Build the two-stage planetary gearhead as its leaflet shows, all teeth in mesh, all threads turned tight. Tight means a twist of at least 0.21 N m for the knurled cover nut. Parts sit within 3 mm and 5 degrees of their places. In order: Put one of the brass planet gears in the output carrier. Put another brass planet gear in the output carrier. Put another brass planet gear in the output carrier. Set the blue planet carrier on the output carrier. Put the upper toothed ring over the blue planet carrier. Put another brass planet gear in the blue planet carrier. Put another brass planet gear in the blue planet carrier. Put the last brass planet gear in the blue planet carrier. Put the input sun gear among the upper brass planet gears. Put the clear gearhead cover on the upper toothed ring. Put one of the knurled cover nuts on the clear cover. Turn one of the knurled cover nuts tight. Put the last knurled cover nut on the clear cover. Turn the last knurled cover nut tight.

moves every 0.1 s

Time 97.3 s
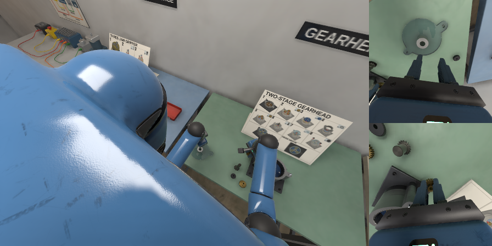C557 R591693324507598519464484592017e557637238 L521690340518595524453487587041e463648264 E552557

R531470503505476491500
R532473497500474491500
R533476493497473492500
R533478489494474493500
R532482484491474496500
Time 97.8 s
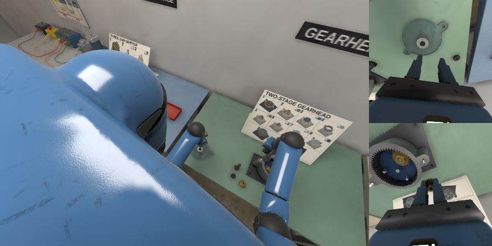C557 R607681321511597522426493567017e563635238 L521690340518595524453487587041e463648264 E552557

R527490477487476501500
R520497474484480505500
R512503477487486505500
R506506482491490503500
R501506488495494502500
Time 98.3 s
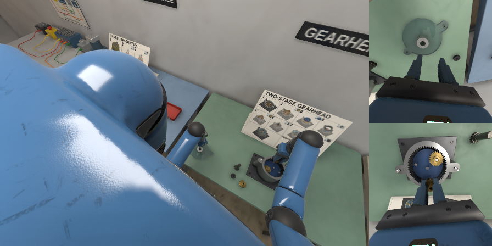C557 R616680308500600500407500538017e572630242 L521690340518595524453487587041e462648264 E552557

R499504493
R499502497500499500500
hold
hold
hold
hold
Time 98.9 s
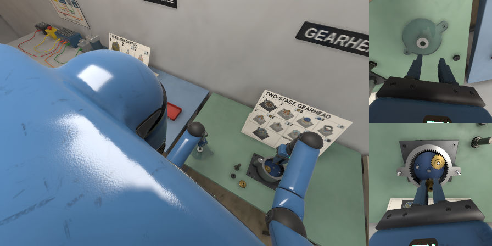C557 R616681307500600500407500537017e572630241 L521690340518595524453487587041e463648264 E552557

hold
hold
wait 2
R500501499
R500503498
R499504498500501500500
